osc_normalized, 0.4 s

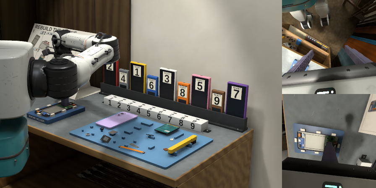R 585 -175 36, 0 0 -100, 77 -64 0, 0. L 337 159 180, 0 0 -100, 0 100 0, 128. Camera -1168 -424 639, 95 -3 -31, -3 -100 1

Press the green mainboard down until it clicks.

[-0.027, -0.017, 0.105, 0.000, -0.003, 0.026, 0.69, 0.000, -0.001, 0.000, 0.000, 0.000, -0.001, -1.00]
